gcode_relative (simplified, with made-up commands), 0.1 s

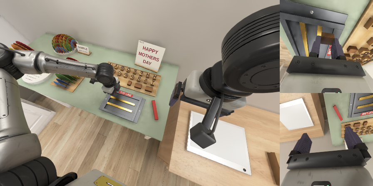R 360 -79 318, 0 0 -100, 0 100 0, 94. L 425 271 59, 0 0 -100, 100 1 0, 31. Camera 220 23 567, 44 17 -88, 36 -93 0

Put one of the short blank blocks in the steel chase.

T2 G91 G1 X0.7 Y0.6 Z-7.1 A0.0 B0.0 C0.0 S25.3
